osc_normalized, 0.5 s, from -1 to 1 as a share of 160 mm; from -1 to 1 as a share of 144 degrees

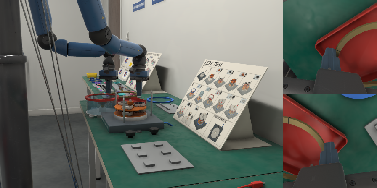R 515 -76 66, 0 -1 -100, 61 -79 1, 0. L 406 61 64, -1 1 -100, 62 -79 -2, 0. Base. Camera -446 -1295 342, 61 77 -18, 78 -62 1

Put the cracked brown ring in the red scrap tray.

[-0.028, -0.033, -0.182, -0.002, -0.001, -0.011, 1.00, -0.001, -0.017, -0.178, 0.000, -0.001, -0.014, 1.00, 0.000, 0.000, 0.000]
